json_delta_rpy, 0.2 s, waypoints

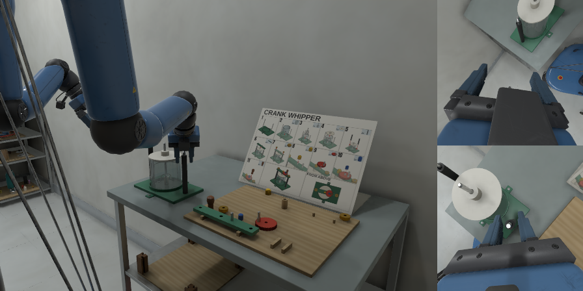R 490 18 136, 34 37 -86, 73 -68 0, 34. L 393 328 233, 50 -30 -81, -83 -44 -35, 94. Base. Camera -197 -710 453, 74 62 -27, 65 -76 0

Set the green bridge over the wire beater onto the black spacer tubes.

{"left": {"position": {"x": -0.1, "y": -0.1, "z": 0.1}}, "base": {"forward": -0.1, "left": 0.2, "turn_left": 0.0}}
